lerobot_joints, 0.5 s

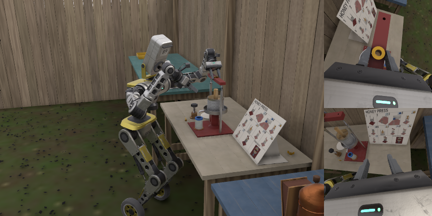R joints 88 48 -36 93 -78 95 -9, 477 -188 426, 38 65 -66, 87 -50 0, 52. L joints 76 69 -27 112 -74 95 2, 407 272 384, 49 -48 -73, -71 -71 0, 40. Torso joints 314. Base. Camera 1343 -1747 946, -54 77 -33, 83 56 -3
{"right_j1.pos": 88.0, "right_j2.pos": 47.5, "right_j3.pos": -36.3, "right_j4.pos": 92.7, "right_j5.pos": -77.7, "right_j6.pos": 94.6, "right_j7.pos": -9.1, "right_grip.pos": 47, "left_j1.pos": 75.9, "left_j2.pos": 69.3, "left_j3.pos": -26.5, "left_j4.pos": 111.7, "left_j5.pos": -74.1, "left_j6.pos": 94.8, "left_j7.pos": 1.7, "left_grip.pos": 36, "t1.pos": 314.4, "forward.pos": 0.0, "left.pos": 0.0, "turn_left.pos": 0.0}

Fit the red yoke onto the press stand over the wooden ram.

{"right_j1.pos": 87.9, "right_j2.pos": 47.6, "right_j3.pos": -36.3, "right_j4.pos": 92.8, "right_j5.pos": -77.6, "right_j6.pos": 94.6, "right_j7.pos": -9.1, "right_grip.pos": 47, "left_j1.pos": 65.0, "left_j2.pos": 76.6, "left_j3.pos": -24.9, "left_j4.pos": 117.0, "left_j5.pos": -73.4, "left_j6.pos": 84.6, "left_j7.pos": -2.1, "left_grip.pos": 0, "t1.pos": 314.6, "forward.pos": -0.1, "left.pos": 0.0, "turn_left.pos": 0.0}
